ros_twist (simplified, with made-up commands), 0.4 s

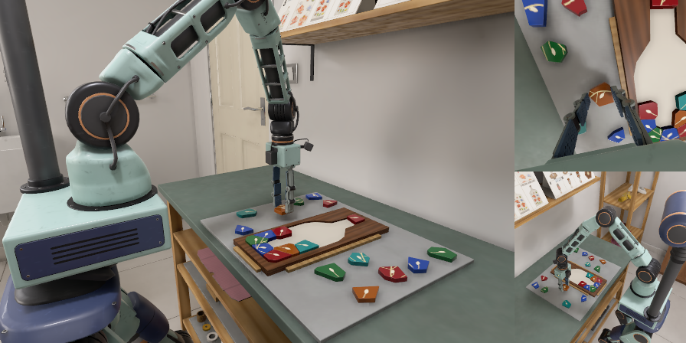R 498 154 60, 0 0 -100, 4 -100 0, 50. Base. Camera -7 -606 419, 46 84 -27, 87 -49 -3

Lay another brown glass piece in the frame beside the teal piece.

twist: {linear: {x: -0.066, y: -0.147, z: 0.020}, angular: {x: 0.01, y: 0.01, z: -1.60}}
gripper: {position: 0.044}
cmd_vel: {linear: {x: 0.000, y: 0.000}, angular: {z: 0.000}}
